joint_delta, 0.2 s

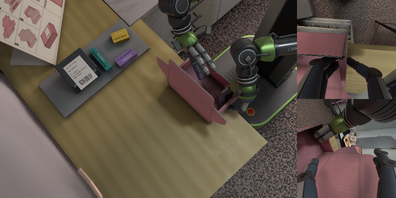R joints -3 -9 105 34 -86 -73, 451 -11 1056, 23 94 -25, 7 24 97, 126, tips 0 -78 144, 12 74 146, -12 74 147. L joints -35 -9 96 -42 -94 -49, 426 101 914, 36 -4 -93, 2 100 -3, 3, tips 0 6 141, 12 -14 145, -12 -13 149. Torso joints 816. Base. Camera 773 222 1996, -13 -29 -95, -76 65 -9

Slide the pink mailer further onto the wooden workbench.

R482506572306383591500t500503501i500499500m500500500 L499505495498493502497t500476484i500518492m500521492 B500500500
